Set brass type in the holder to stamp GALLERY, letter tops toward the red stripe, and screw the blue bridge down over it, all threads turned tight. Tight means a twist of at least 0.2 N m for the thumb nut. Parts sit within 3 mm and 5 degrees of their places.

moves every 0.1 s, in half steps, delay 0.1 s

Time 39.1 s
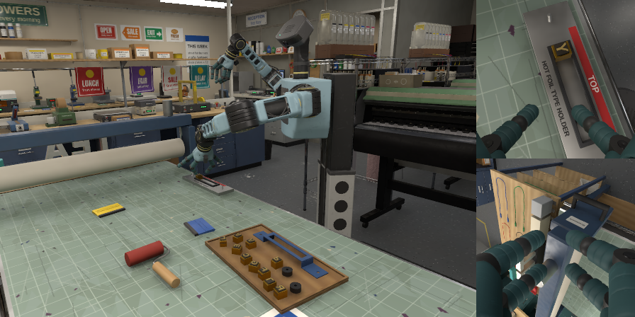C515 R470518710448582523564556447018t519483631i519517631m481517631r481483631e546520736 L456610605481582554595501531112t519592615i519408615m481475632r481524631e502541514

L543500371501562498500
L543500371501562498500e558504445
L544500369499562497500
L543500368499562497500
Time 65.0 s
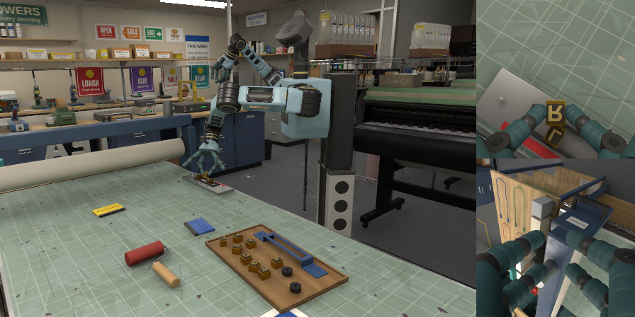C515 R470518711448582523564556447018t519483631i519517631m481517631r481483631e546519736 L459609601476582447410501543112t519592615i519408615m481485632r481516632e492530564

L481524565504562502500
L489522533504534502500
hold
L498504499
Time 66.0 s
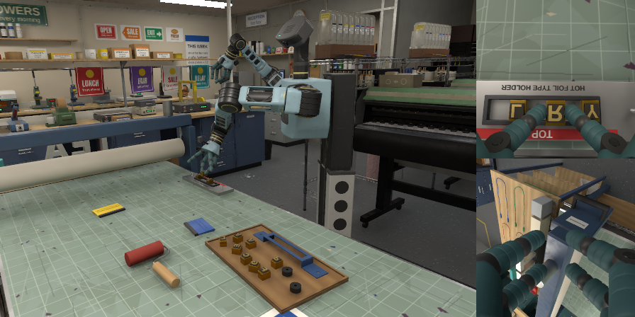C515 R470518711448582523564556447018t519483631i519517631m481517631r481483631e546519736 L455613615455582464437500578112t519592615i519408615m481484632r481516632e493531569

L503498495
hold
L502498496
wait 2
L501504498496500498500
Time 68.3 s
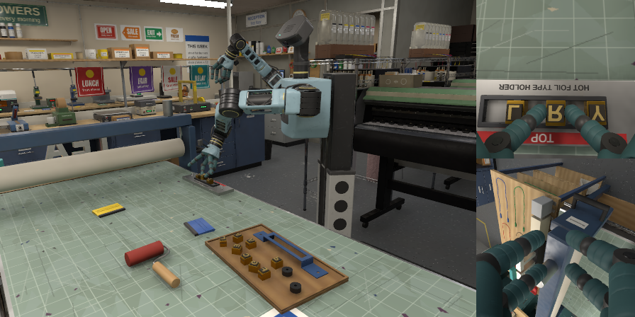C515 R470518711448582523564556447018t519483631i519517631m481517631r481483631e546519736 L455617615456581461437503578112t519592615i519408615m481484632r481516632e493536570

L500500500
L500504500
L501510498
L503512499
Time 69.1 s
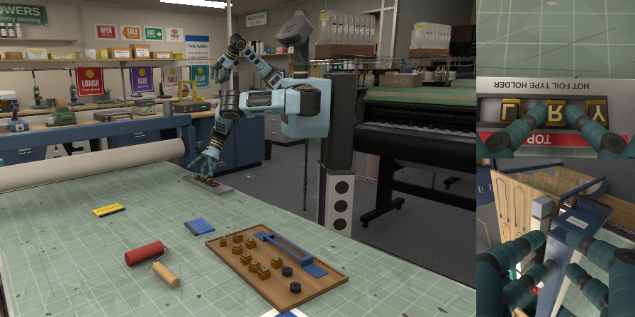C515 R470518711448582523564556447018t519483631i519517631m481517631r481483631e546519736 L455619616457582462436502577112t519592615i519408615m481484632r481516632e493537571

hold
hold
Lm500494500r500506500
Lm500493500r500507500
Lr500506499
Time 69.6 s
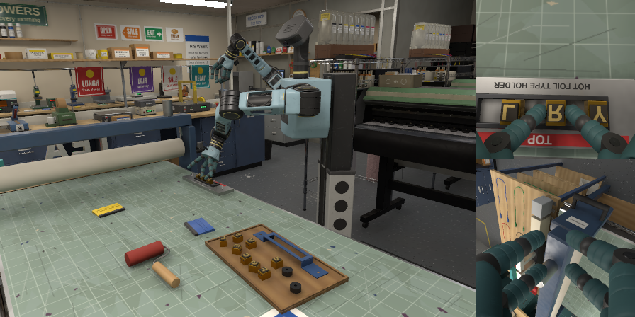C515 R470518711448582523564556447018t519483631i519517631m481517631r481483631e546519736 L455619615457582462436502577112t519592615i519408615m481483632r481518632e493537571

Lm500495500r500505500
Lm500499500r500501500
Lm500501499r500499500
Lr500498500
hold
Lr500499500
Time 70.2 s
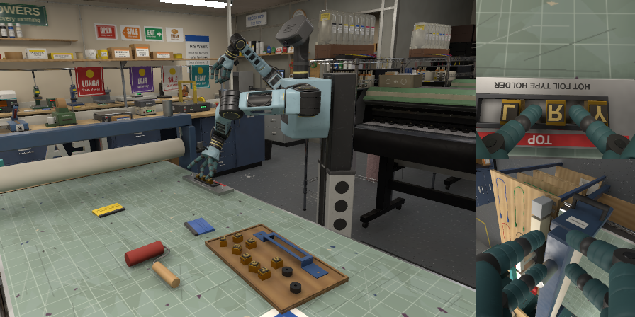C515 R470518711448582523564556447018t519483631i519517631m481517631r481483631e546519736 L455619615457582462436502577112t519592615i519408615m481479631r481521631e493537571

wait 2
L503484499
L503468495501498498500
L506450481503486499500
L510444460504472497500
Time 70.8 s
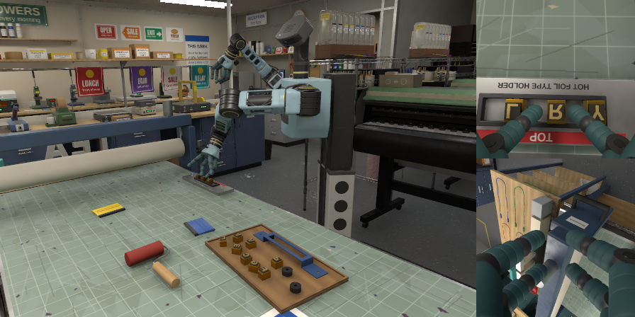C515 R470518711448582523564556447018t519483631i519517631m481517631r481483631e546519736 L455616615457582462436502577112t519592615i519408615m481479631r481521631e493536570

L522456427505448496500
L528474399507428495500
L533490377510410494500e491498417
L535496366512404495500e495500401
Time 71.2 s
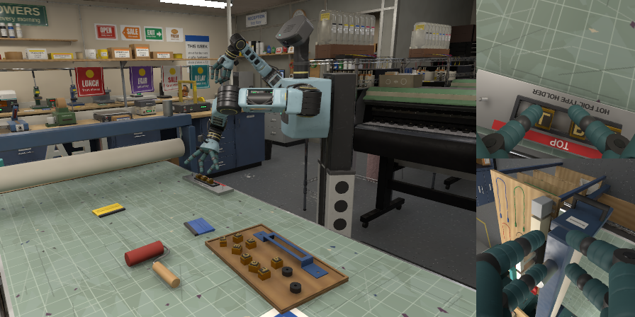C515 R470518711447582523564556447018t519483631i519517631m481517631r481483631e546519736 L459610603472584454416501554112t519592615i519408615m481479631r481521631e491532562

L536498363512400495500e502502387
L537498361511400497500e513502377
L538498359512400500500e524500369
L538500359511400501500e538500368
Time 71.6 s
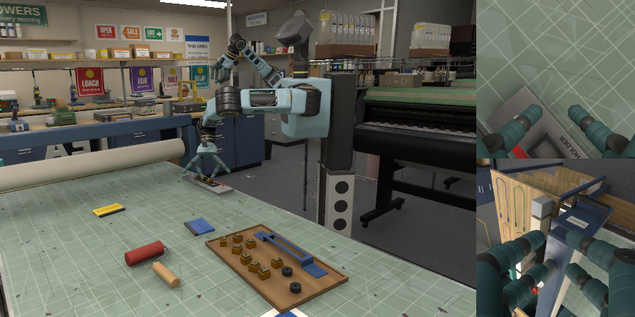C515 R470518711447582523564556447018t519483631i519517631m481517631r481483631e546519736 L465609580501588453400501499112t519592615i519408615m481479631r481521631e491532542

L538498359510400503500e552496364
L540502360510402503500
L540498360511402506500
L541500358510402508500
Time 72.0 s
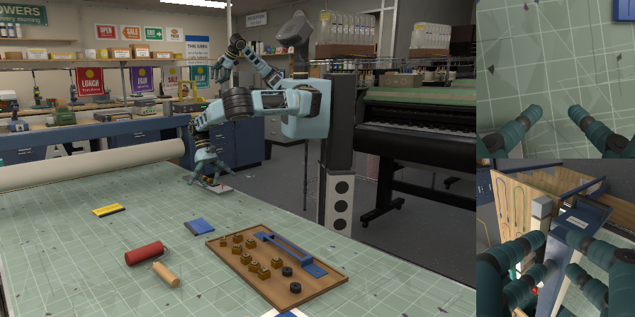C515 R470518711448582523564556447018t519483631i519517631m481517631r481483631e546520736 L472609556523592467417501444112t519592615i519408615m481479631r481521631e499531519

L541500358507400508500
L543500359504400509500e614502400
L542500361503402511500
L542498361502402513500
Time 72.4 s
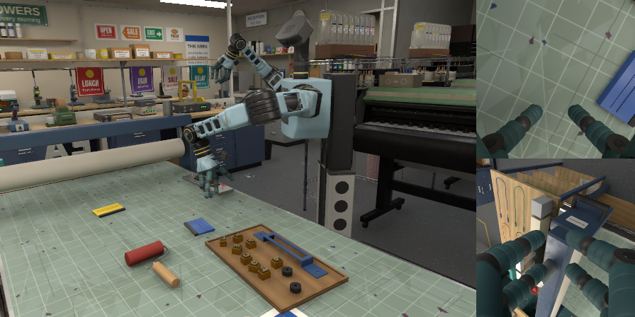C515 R470518710448582523564556447018t519483631i519517631m481517631r481483631e546520736 L478609533531594489463501407112t519592615i519408615m481479631r481521631e517533498

L542498361500404512500
L544498362499404511500
L543500364496404511500
L543500364494402511500
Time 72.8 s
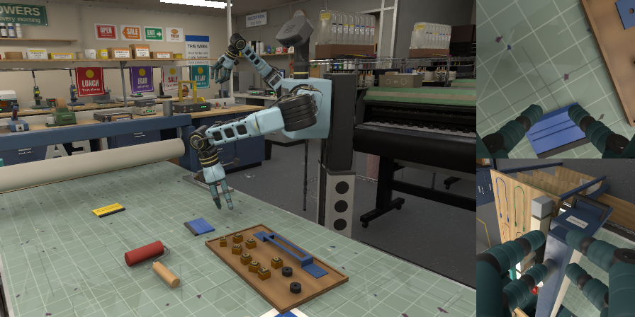C515 R470518710448582523564556447018t519483631i519517631m481517631r481483631e546520736 L485609509525597507520502402112t519592615i519408615m481479631r481521631e540535486

L544500365492402510500
L544500366491404509500
L542508370489406508500
L539516378488412505500
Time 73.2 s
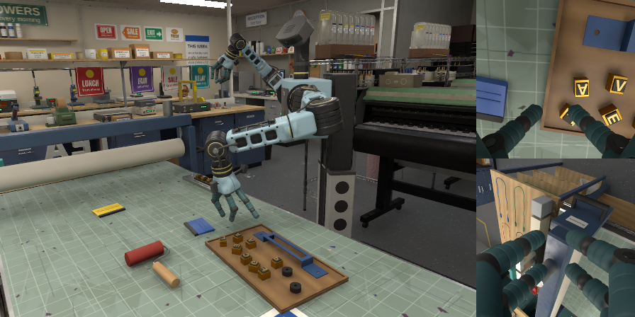C515 R470518710448582523564556447018t519483631i519517631m481517631r481483631e546520736 L492610486513598515571501430112t519592615i519408615m481479631r481521631e558537483

L533528402491430504500
L522536430492450502500
L511530463495474502500
hold
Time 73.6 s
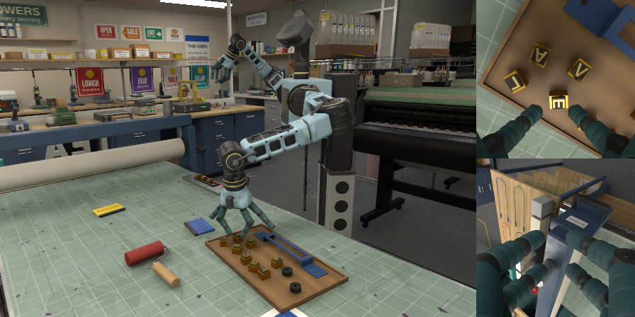C515 R470518710448582523564556447018t519483631i519517631m481517631r481483631e546520736 L497615470505599514593500463112t519592615i519408615m481479631r481521631e565538483

hold
hold
hold
hold
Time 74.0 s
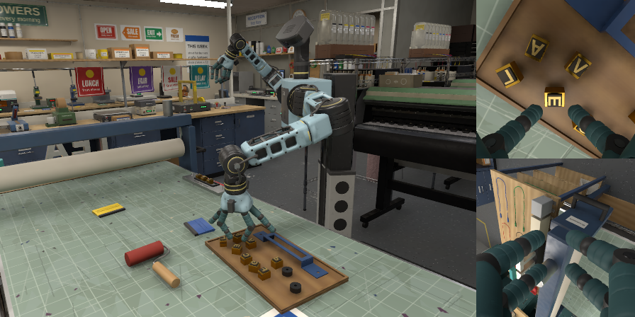C515 R470518710448582523564556447018t519483631i519517631m481517631r481483631e546520736 L497616469505599513594500466112t519592615i519408615m481479631r481521631e564538483

hold
L500498504
hold
hold
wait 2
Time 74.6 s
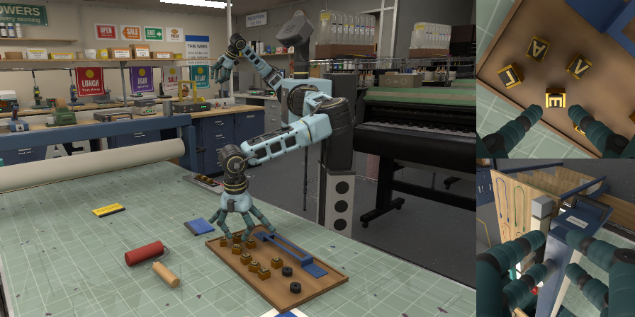C515 R470518710448582523564556447018t519483631i519517631m481517631r481483631e546520736 L497616469505599513594500466112t519592615i519408615m481478631r481522632e564538483

Lm500497500r500503500
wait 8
L500506500500498500500
L501514498
L502528496
L502536496
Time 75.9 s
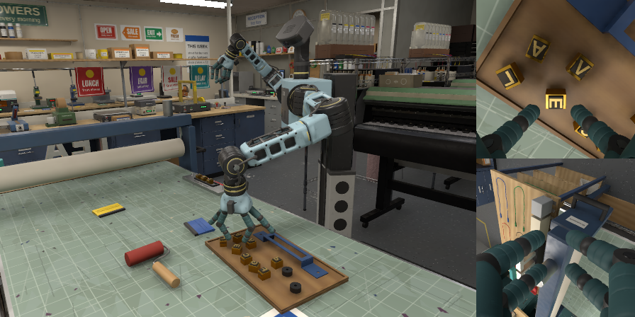C515 R470518710448582523564556447018t519483631i519517631m481517631r481483631e546520736 L497617469505599513594500466112t519592615i519408615m481476631r481523632e564538483

L503534499
L502526501
L502514501
hold
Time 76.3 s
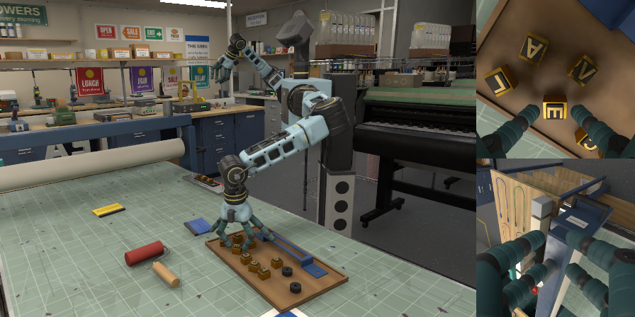C515 R470518710448582523564556447018t519483631i519517631m481517631r481483631e546520736 L497623468505599513594500466112t519592615i519408615m481476631r481524632e561538483

hold
hold
Lm500507500r500493500
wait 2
Lm500504500
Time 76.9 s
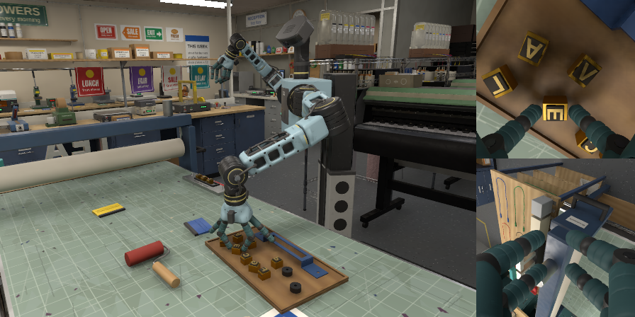C515 R470518710448582523564556447018t519483631i519517631m481517631r481483631e546520736 L497623468505599513594500466112t519592615i519408615m481480631r481520632e561538483

Lm500506499r500494499
Lm500509498r500492497
Lm500511497r500491497
Lm500512496
Lr500490496
Lr500489496
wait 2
L502486501
L501472503
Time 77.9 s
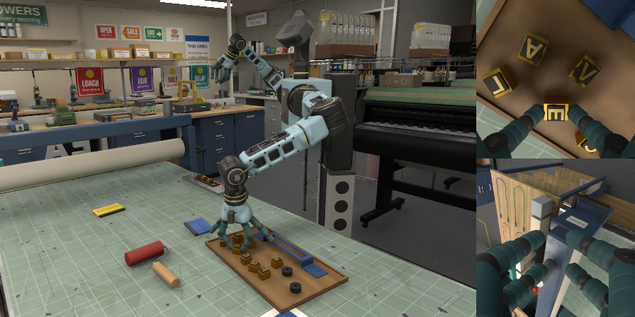C515 R470518710448582523564556447018t519483631i519517631m481517631r481483631e546520736 L497623468505599513594500466112t519592615i519408615m481482632r481519632e561538483

L500450509500502500500e519504503
L497436521500508500500e520508502
L490440552500522500500
L483454582500536500500
